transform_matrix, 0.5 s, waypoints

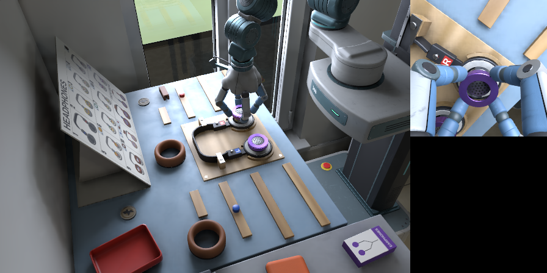R 387 -62 47, 0 0 -100, -98 18 0, 51, tips 0 -35 156, 35 0 157, 0 35 157, -35 0 157. Camera 716 716 768, -19 -69 -70, -95 31 -5
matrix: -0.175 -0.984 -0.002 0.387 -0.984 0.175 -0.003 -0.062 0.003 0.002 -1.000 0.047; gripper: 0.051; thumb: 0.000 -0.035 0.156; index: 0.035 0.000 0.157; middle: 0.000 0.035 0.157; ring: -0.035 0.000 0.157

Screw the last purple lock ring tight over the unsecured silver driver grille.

matrix: -0.755 -0.656 0.000 0.387 -0.656 0.755 -0.005 -0.062 0.003 -0.004 -1.000 0.041; gripper: 0.036; thumb: 0.000 -0.025 0.153; index: 0.018 0.000 0.151; middle: 0.000 0.018 0.150; ring: -0.018 0.000 0.150
